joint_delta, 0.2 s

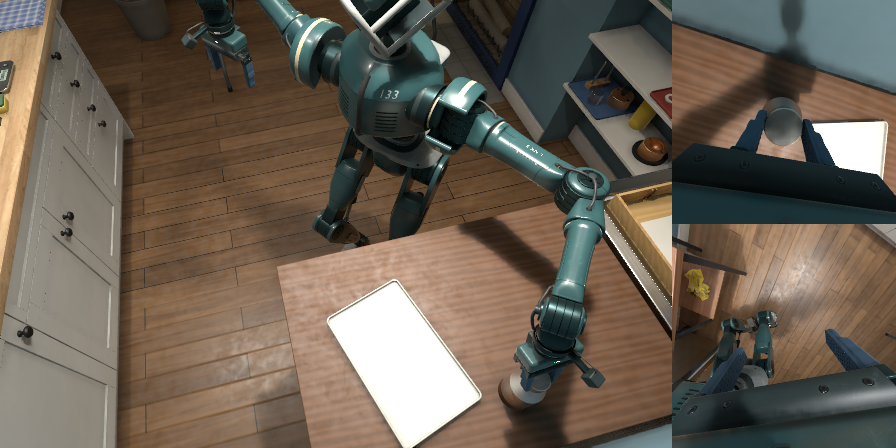R joints 15 119 21 122 -45 102 -141, 260 -325 1185, 0 0 -100, 0 -100 0, 110. L joints 111 81 -109 73 -101 81 -134, 443 647 1000, 18 25 -95, 81 -59 0, 48. Torso joints 385. Base. Camera 825 451 1918, -41 -33 -85, -60 80 -3

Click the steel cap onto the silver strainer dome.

R497503502497502499499500 L498498500498504502500491 B500500500
